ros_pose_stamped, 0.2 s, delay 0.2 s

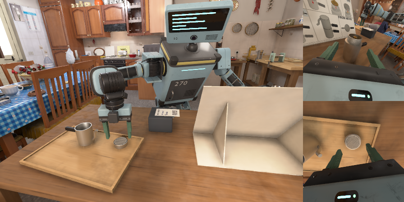R 522 -518 62, 0 0 -100, 27 96 0, 74. L 479 152 74, 22 -97 -7, -97 -22 1, 88. Base. Camera 1019 -518 389, -90 24 -37, 28 96 -3
right_pose: {position: {x: 0.5215, y: -0.5180, z: 0.0622}, orientation: {x: 0.136, y: 0.991, z: 0.000, w: 0.002}}
right_gripper: {position: 0.0736}
left_pose: {position: {x: 0.4788, y: 0.1524, z: 0.0743}, orientation: {x: 0.574, y: -0.453, z: 0.530, w: 0.428}}
left_gripper: {position: 0.0880}
base: {forward: 0.0000, left: 0.0000, turn_left: 0.000}

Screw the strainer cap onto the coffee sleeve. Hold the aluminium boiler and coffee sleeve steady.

right_pose: {position: {x: 0.5102, y: -0.5148, z: 0.0361}, orientation: {x: 0.136, y: 0.991, z: 0.003, w: 0.002}}
left_pose: {position: {x: 0.4882, y: 0.1142, z: 0.0715}, orientation: {x: 0.575, y: -0.453, z: 0.531, w: 0.427}}
base: {forward: -0.0001, left: 0.0001, turn_left: 0.000}
